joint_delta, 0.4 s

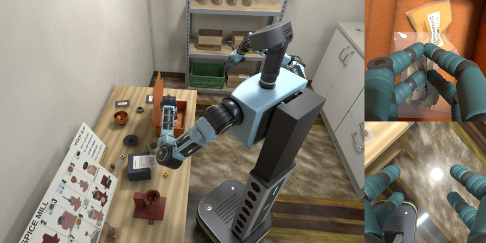R joints 42 61 -27 126 63 -97 130, 481 -266 1071, 46 5 -89, 10 -99 0, 55, tips 19 -35 131, 19 35 131, -19 35 131, -19 -35 131. L joints 18 40 -31 112 43 -76 95, 496 174 878, 39 -26 -89, -55 -84 0, 0, tips 19 4 132, 19 -7 133, -19 -7 131, -19 8 133. Torso joints 733. Base. Camera -370 744 1862, 57 -43 -70, -60 -80 0

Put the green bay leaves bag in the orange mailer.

R500500500499500500500501t500500500i500500500m500500500r500500500 L468485482448467569477501t500488494i500518491m500514494r500482491 B500500500
